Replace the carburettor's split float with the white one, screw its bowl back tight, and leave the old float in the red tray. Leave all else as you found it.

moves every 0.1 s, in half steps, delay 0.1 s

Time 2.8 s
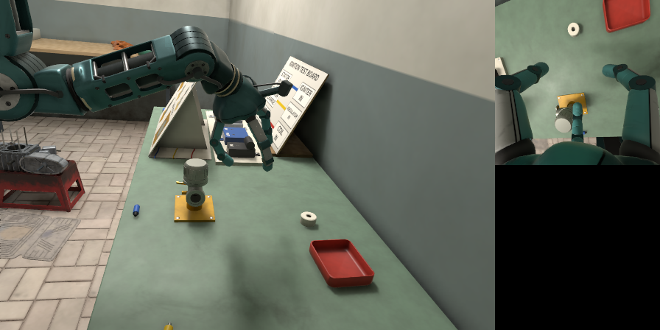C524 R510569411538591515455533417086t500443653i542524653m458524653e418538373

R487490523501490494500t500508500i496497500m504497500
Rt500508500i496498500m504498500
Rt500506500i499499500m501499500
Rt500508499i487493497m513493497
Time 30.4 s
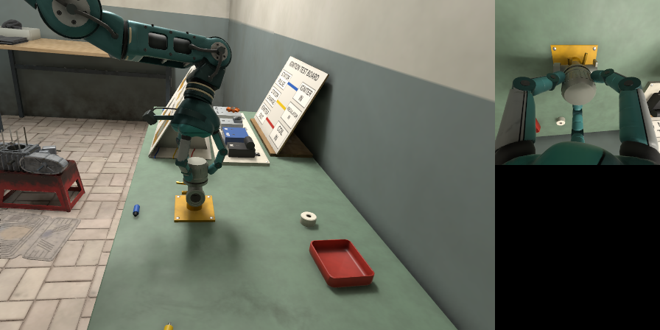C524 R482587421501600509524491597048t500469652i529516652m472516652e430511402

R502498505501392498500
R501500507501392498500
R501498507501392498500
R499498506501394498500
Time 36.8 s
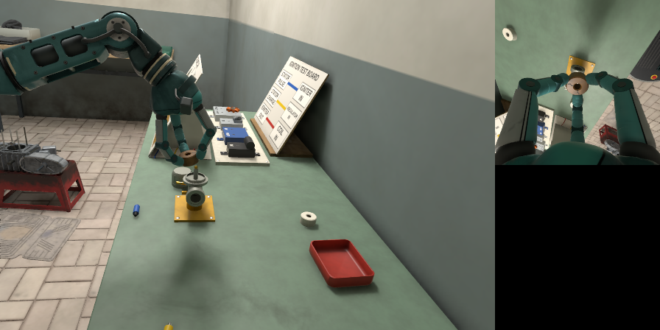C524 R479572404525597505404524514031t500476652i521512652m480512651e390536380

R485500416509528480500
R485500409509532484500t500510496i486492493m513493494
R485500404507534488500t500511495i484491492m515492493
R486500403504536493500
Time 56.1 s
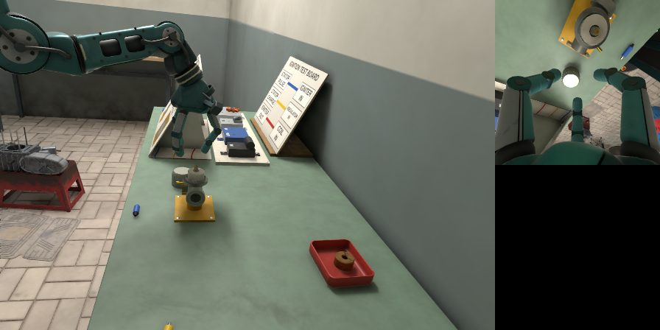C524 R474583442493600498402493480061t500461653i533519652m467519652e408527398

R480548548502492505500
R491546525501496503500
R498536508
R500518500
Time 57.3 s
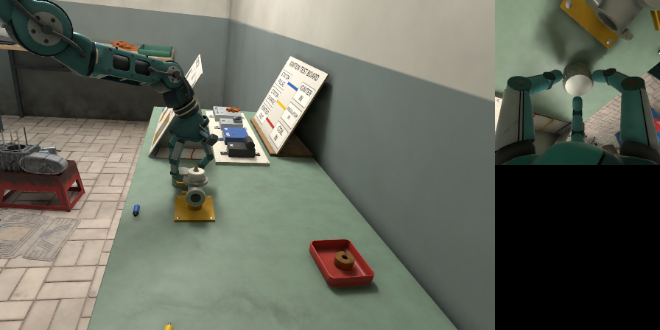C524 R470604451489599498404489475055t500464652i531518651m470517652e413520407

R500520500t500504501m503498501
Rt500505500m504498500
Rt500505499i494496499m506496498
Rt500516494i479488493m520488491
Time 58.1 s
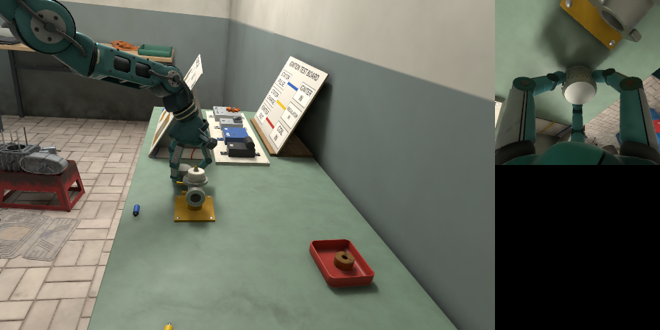C524 R470604451490599498404489475047t500469652i530517652m474515651e414519408

R505412482m533481480
R515412465499502502500
R523424446499504502500
R529440431
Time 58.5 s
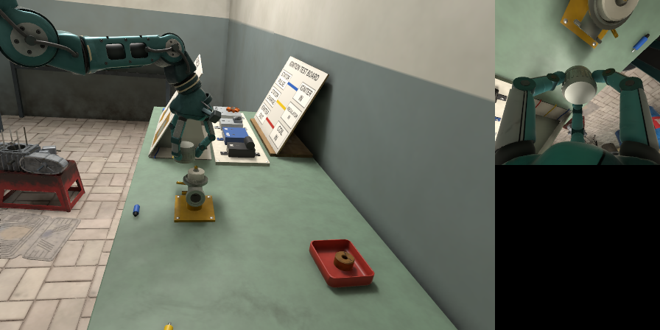C524 R473584444490599498403490477047t500470652i530517652m474515651e409525400

R534452423499504502500
R536458417
R535466421500504500500
R525492438
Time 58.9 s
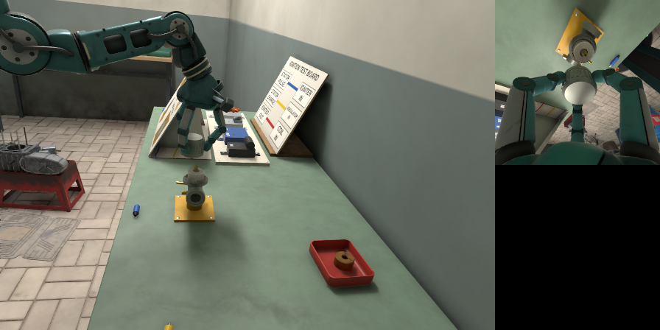C524 R479576429489599499403489479047t500470652i530517652m474515651e411526395

R515518460
R508532482
R503536495
R500534500
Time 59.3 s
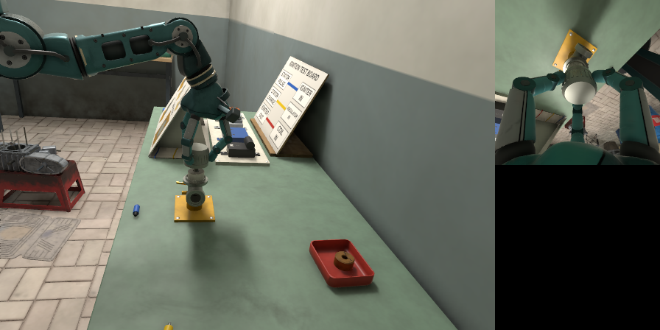C524 R482580422489599499403489480047t500470652i530517652m474515651e412527391

R499530502
R500518500
hold
hold
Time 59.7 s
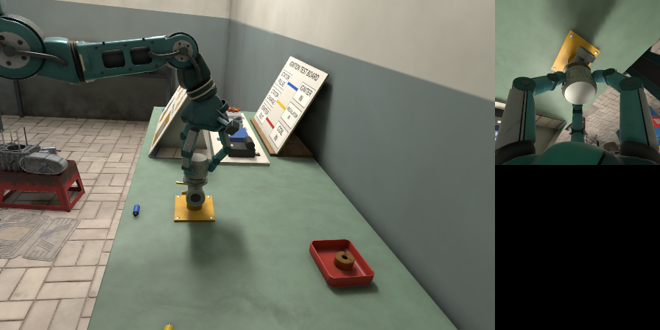C524 R482585422489599499403489480047t500470652i530517652m474515651e411527390

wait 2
R497502501
R496506503
R498510504
R499510502
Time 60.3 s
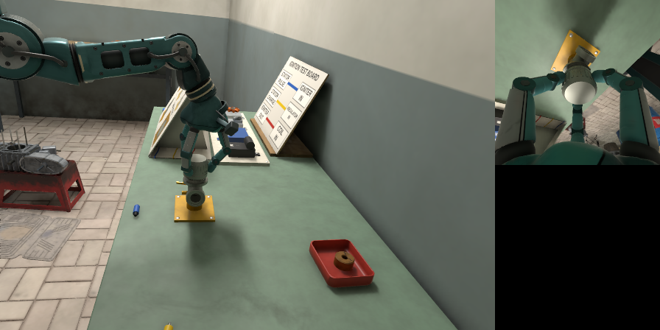C524 R482585422489599499403489480047t500470652i530517652m474515651e411527390

R500508500
R500508500
R500510500
R502500501500500500500
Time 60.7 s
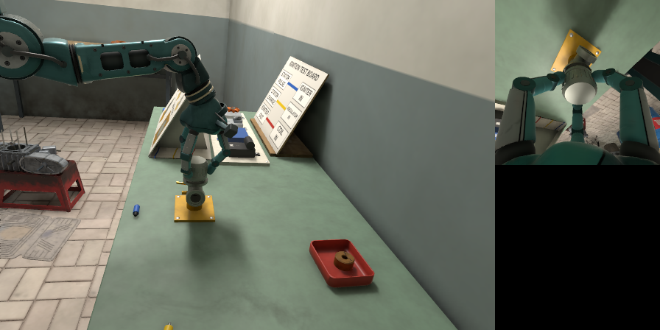C524 R482587422490599499403490480047t500470652i530517651m474515651e411527391

hold
Rm532480481
Rm532480481
R497498501m532480481
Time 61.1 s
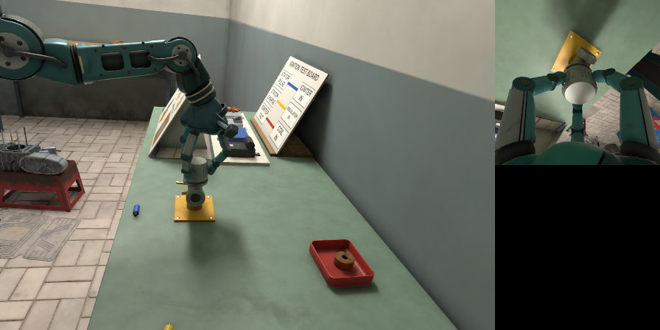C524 R482587422490599498403490480047t500470652i530517652m474515651e411527390

Rm532480481
Rm532480481
R498498499499516502500m532480481
R498500499499542502500m532480481
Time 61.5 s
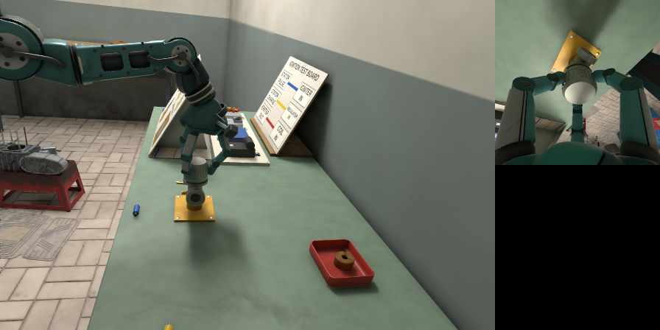C524 R482587422490600499403490480047t500470652i530517652m474515651e411527390

R498500499499568502500m532480481
R498500499499588502500i465479480m532480481
R496500498499600502500m532480481
R496500498500604500500m532480481
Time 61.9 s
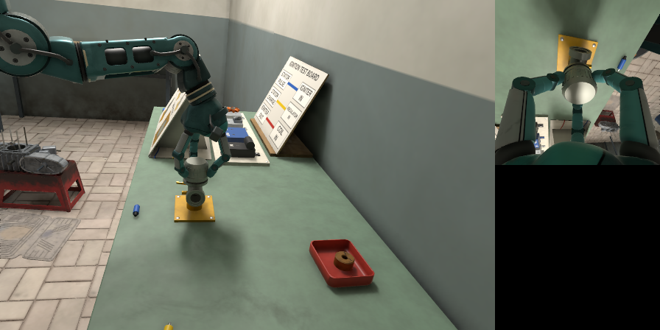C524 R482587422490599504407489534047t500469652i530517652m474515651e414525394

R496500498499602502500m532480481
R496500500499602502500m532480481
R495500502499604502500m532480481
R495500502499604502500m532480481
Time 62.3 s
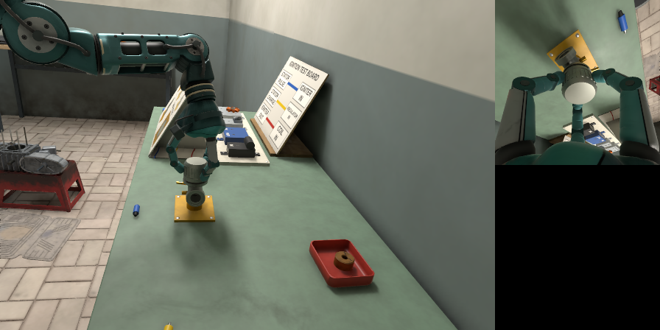C524 R482587421496599510448489585047t500469652i530517651m474515651e419521398

R495500504501604503500m532480481
R495500504501604503500m532480481
R494500506502602501500m531480481
R496500507502602501500m531480481
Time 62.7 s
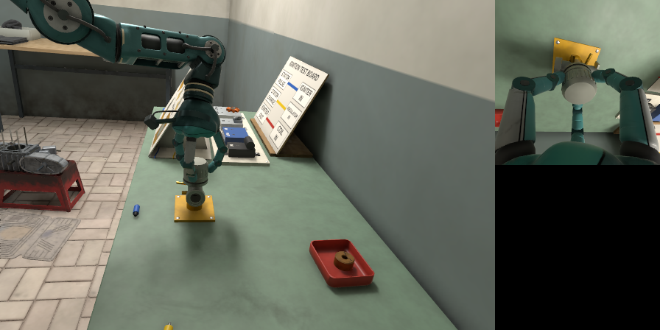C524 R482587421505599510531489594047t500469652i529517651m474515651e429510402

R498500508502602501500m532479481
R498500508502602501500m532479481
R500500509502602501500m531479481
R500500509502604501500m532479481
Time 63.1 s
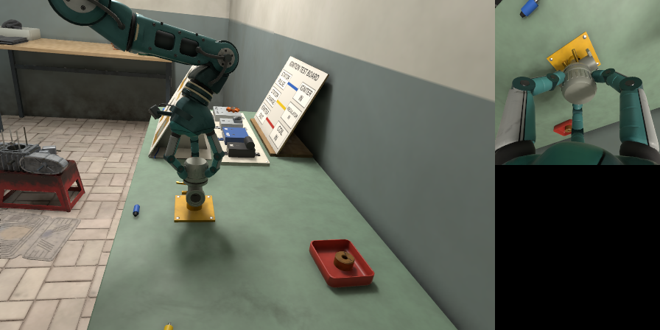C524 R482587421510599503588489547047t500469652i529517651m474515651e436504401

R501500510503604499500m532479481
R502500508504602497500m532479481
R504500509504602497500m532479481
R505500507503602499500m532479481
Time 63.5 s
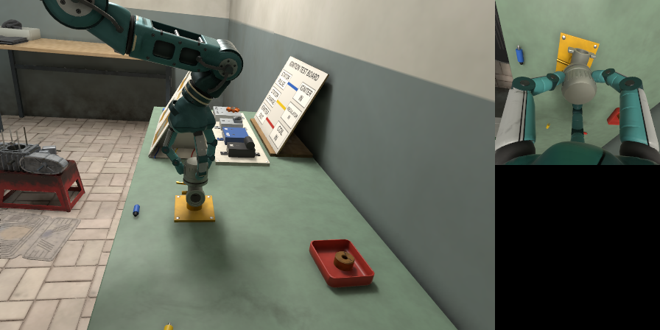C524 R481587421510599495595489473047t500469652i529517651m474515651e433510395

R505500507503602499500m532479481
R506500506502602496500m532479481
R506500506502604496500m532478480
R507500504501604498500m532478480
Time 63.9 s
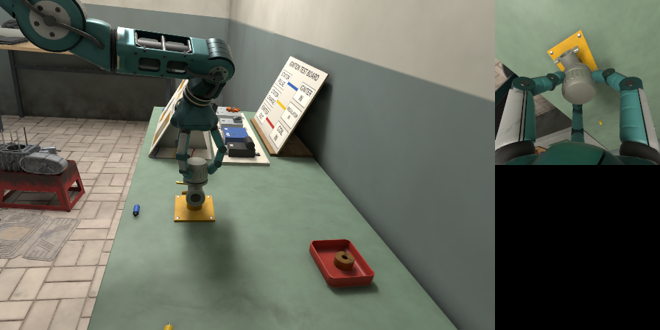C524 R481587421504599489550489414047t500470652i529517651m474515652e425519390

R507500504501604498500m532478480
R506502501499602497500m532478481
R506500501499602497500m532478480
R504500500499602497500t500526488i467480481m530479482
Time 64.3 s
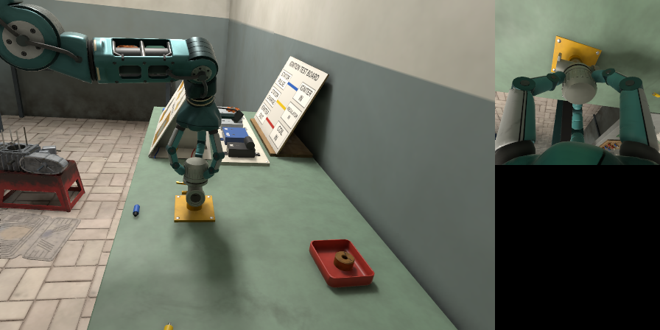C524 R481587422496599489476489404047t500470652i529517651m474515652e417524388

R504502500499592497500t500513495i483490493m516489493
R504502500499574497500t500499500i499500500m500500501
R503500499499548497500i501500500m499500500
R503502499498520499500t500499500i501501500m499501500
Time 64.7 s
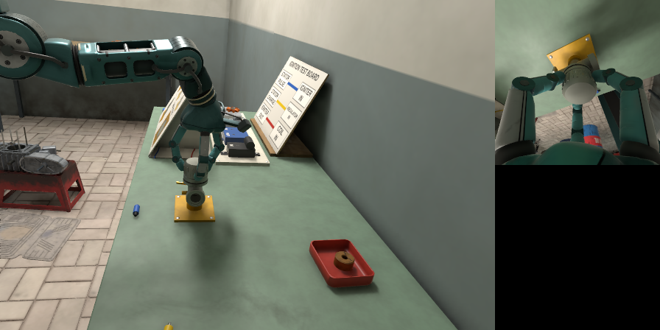C524 R482587422491599494424490436050t500468652i531518652m472516652e412527389

Rt500498500i501501500m499500499
R500502500500500500500t500497500i502501500m499501500
Rt500493500i505503500m494504500
Rt500493500i505503500m493504500
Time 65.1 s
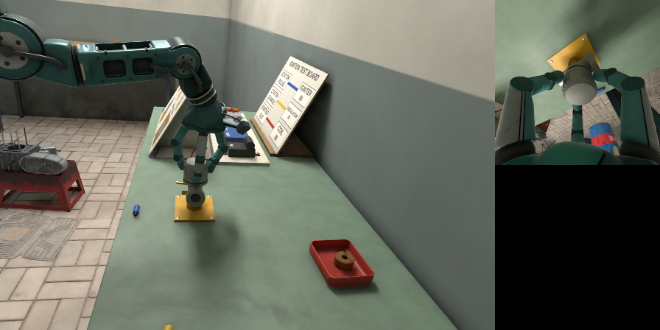C524 R482587422492599494421490439055t500465652i533519652m470517652e412527389

Ri503502500
R500500500499492502500i500500501m498501500
R500500500499470502500
R500500500500444500500
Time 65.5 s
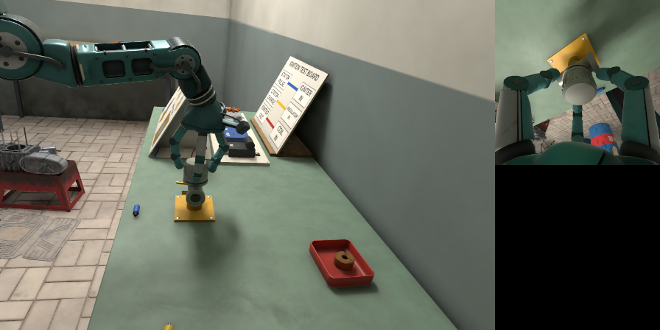C524 R482587422491599493424489435066t500459652i536521652m464521652e413527389

R498500499500420500500t500500501
R497498501500404500500
R500498500502400501500
R502500501502398501500
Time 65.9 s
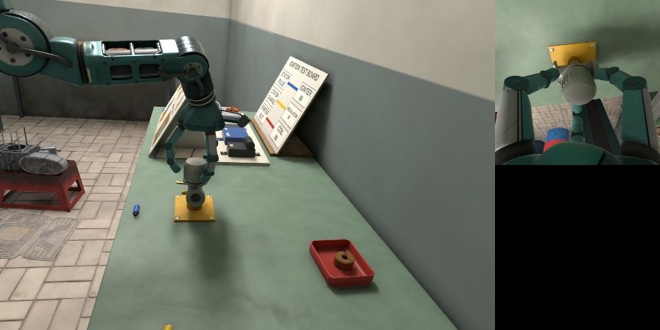C524 R482587422496599489467489406066t500459653i535520653m464521652e416525388

R500500500500398500500
R500500500500398500500
R500498500500400500500
R500498500500400500500
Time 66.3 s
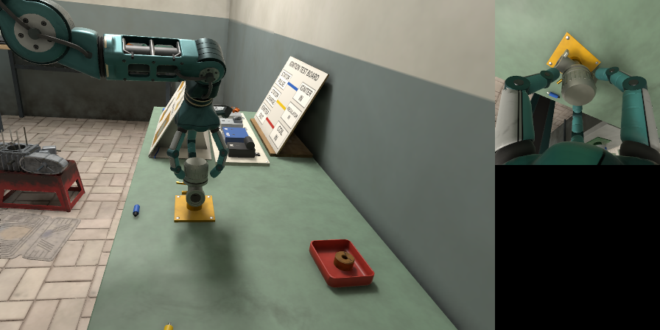C524 R482587422504599490541489410066t500459653i535520653m464521652e425519390

R498500499499398502500
R498500499499398502500
R500498500500400500500
R500498500500400500500
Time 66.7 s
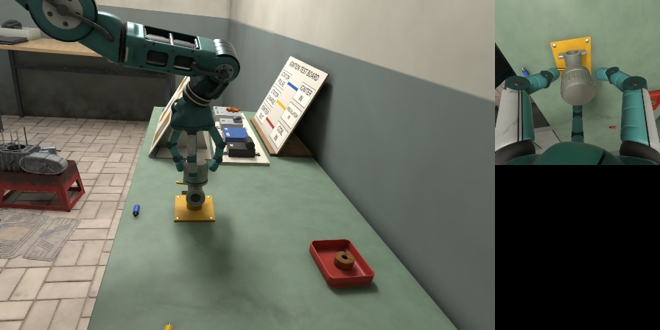C524 R482587422511599496595489472066t500459653i535520653m464521652e434509396

R500498500499398502500
R500498500499398502500
R500498500500398500500
R500500500500398500500
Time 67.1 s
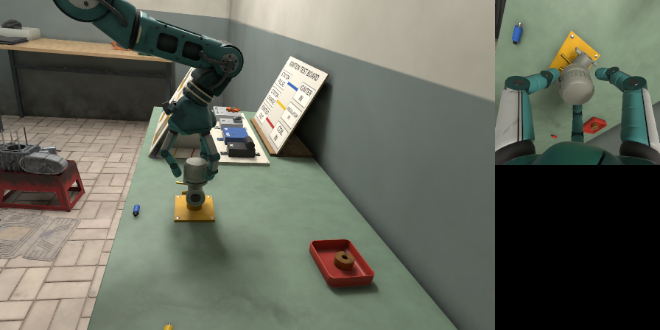C524 R482587421510599505588489546066t500459653i535520653m464521652e435505401

R500500500500400500500
R500500500500400500500
R500500500498398499500
R500500500498398499500
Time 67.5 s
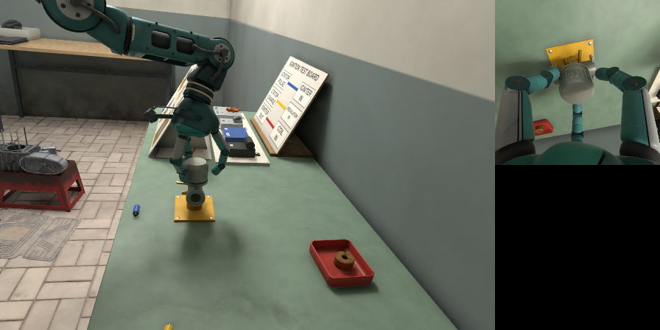C524 R482587421505599510541489590066t500459653i535520653m464521652e430509402

R500500500500400500500
R500500500500404500500t500505499i496498499m503498500
R500500500501418498500t500506499i495497499m508495500
R500500500501440498500t500505500i495497500m505497501
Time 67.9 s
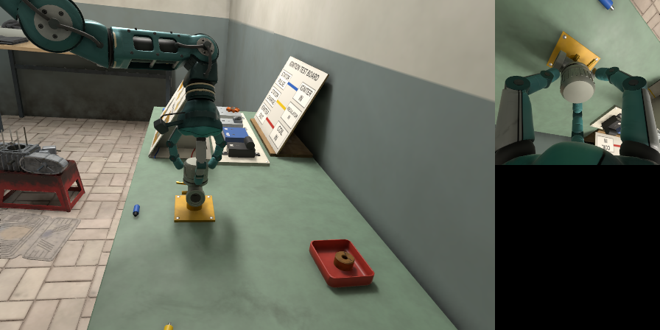C524 R482587422496599510468489594064t500460653i535520653m465520652e422518400

R500500500498470499500t500504500i496498500m504498500
Rt500504500i496498500m503498500
Rt500507498i491495497m510494497
Rt500518494i477487490m523486490
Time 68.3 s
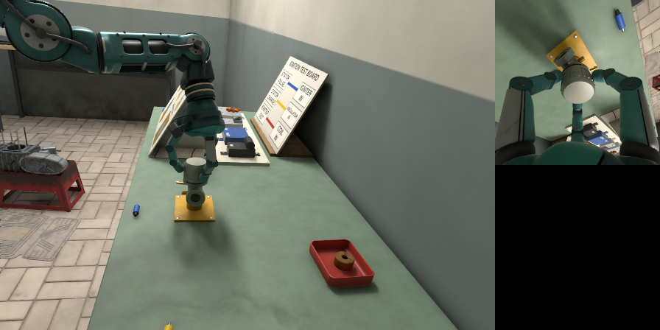C524 R482587421494599508443490582052t500465652i530517652m471517652e418521398

R500500500503508499500t500528488i467481481m533481481
R500500500503530499500t500526489i469482483m530483483
R498500499500556500500t500523490i471483485m527484485
R497500501499580502500t500521492i473484487m525486487
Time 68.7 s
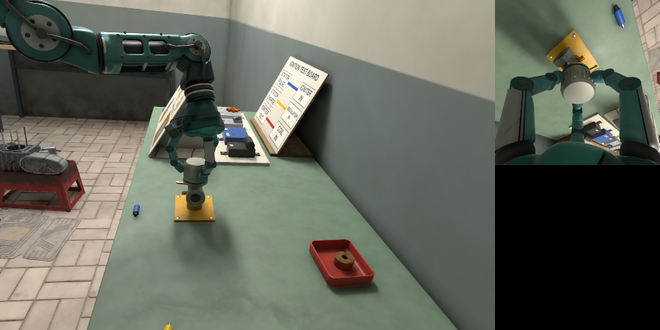C524 R482587421496599510452489587047t500467652i528516652m474515652e419520398

R497500501502596501500i474485487m524486487
R497500501502600501500i475485488m524486488
R496498503499600502500t500520493i475485488
R498500504499602502500i475485488
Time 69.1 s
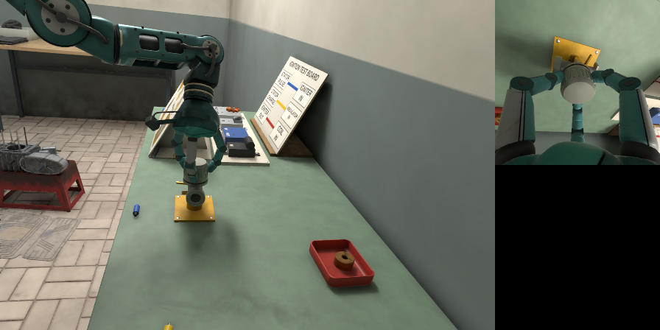C524 R482587421504599510525489596047t500467652i528516652m474515652e429511402

R498500504502602501500
R497498505503602499500
R497500505502602501500t500520493i476485489m523487489
R499500506502602501500t500519493i477486489
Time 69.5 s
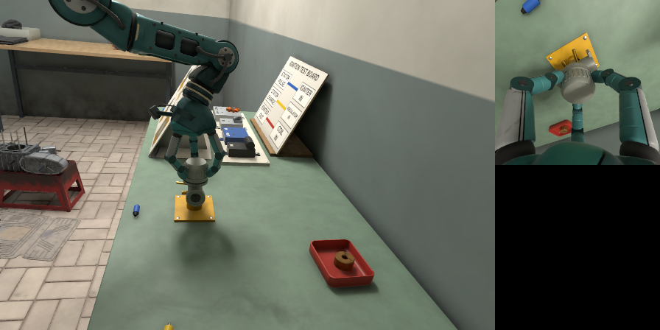C524 R482587421510599505580489560047t500467652i528516652m474515652e434505402

R499500506503600499500
R499500506503600499500i478486490m522487489
R501500507503602499500i478486490
R501500507501602498500i478486489
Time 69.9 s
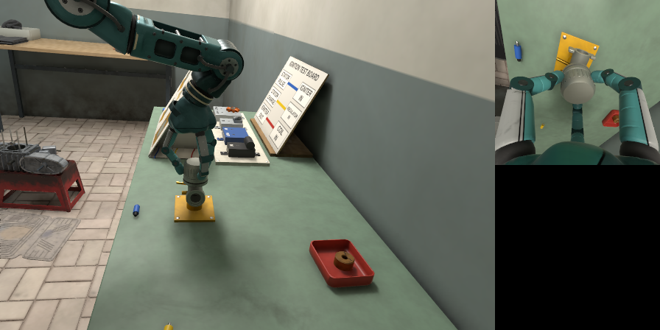C524 R482587421511599497599489488048t500467652i528516652m473515652e435507397

R502500505501602498500i478486489
R503500506503602499500i478486489m523486488
R503500506502602496500i477485489
R503500506502602496500i477485489m523486488
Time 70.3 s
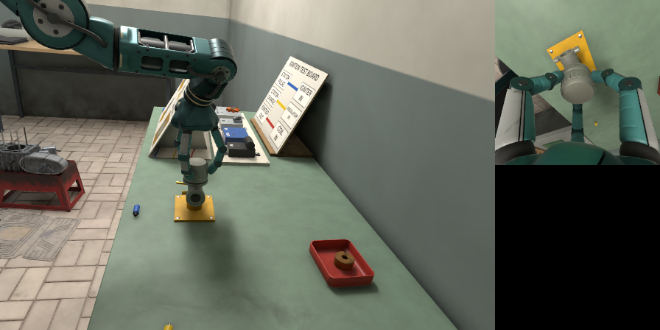C524 R482587421504599490555489417048t500467652i528516652m473515652e426517391

R504500505502602496500i477485489m523486488
R504500505499602497500i477485489m523486488
R504500505499602497500t500519493i477485489m523486488
R505500503499602497500i477485489m523486488
